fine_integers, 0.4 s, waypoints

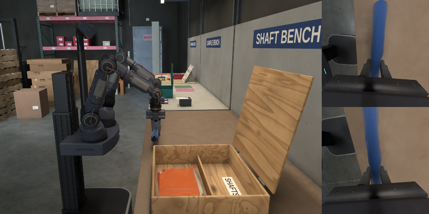R 448 -190 892, 0 0 -100, 100 -4 0, 26. L 444 194 893, 0 0 -100, 100 0 0, 26. Base. Camera 501 -1627 1374, -2 97 -23, 100 1 -1
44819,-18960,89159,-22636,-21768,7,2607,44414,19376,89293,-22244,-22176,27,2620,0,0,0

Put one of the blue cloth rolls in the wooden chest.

45692,-19013,95428,-22648,-21763,-34,1625,45300,19298,95497,-22391,-22133,-29,0,-16,13,0
